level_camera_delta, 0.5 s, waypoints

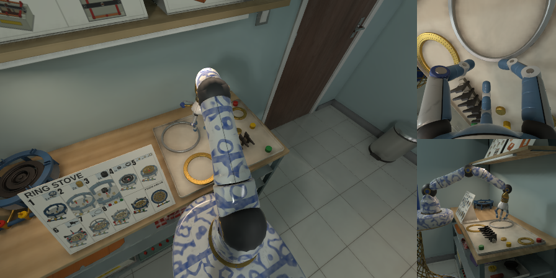R -51 704 635, -12 97 -22, 51 25 82, 50, tips 0 -33 147, 29 16 147, -28 16 146. Base. Camera 1600, 0 79 61, 100 0 0

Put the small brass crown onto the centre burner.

R702524535522500487501t500500500i500500500m500500500 B500500500
